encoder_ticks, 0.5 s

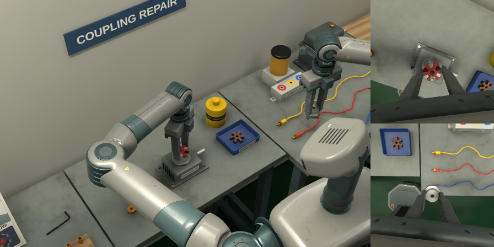R joints 100 60 -81 121 -76 103 -117, 490 -320 213, 0 0 -100, 0 -100 0, 35. L joints 96 28 -96 95 95 -86 104, 629 118 101, 0 0 -100, 61 -79 0, 54. Torso joints 680. Base. Camera -372 579 1394, 62 -30 -72, -46 -89 -3
3189,2729,1126,3422,1179,3217,716,35,3141,2370,951,3133,3126,1070,3233,54,680,0,0,2048

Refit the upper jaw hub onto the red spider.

3187,2685,1126,3413,1179,3211,751,0,3162,2369,965,3128,3148,1046,3230,66,680,0,0,2048
